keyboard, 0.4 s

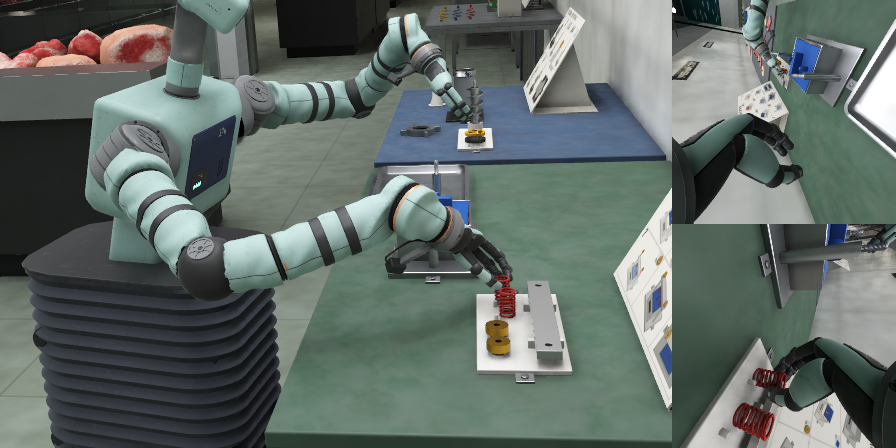R 213 515 1241, 62 74 -27, 40 0 92, 17, tips 13 25 103, 20 56 105, 5 55 104. L 229 359 1737, 62 79 1, -3 0 100, 22, tips 13 -22 105, 20 -56 105, 6 -57 106. Base. Camera 558, -2 31 95, 100 6 0

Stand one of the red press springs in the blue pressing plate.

R> r12 x15
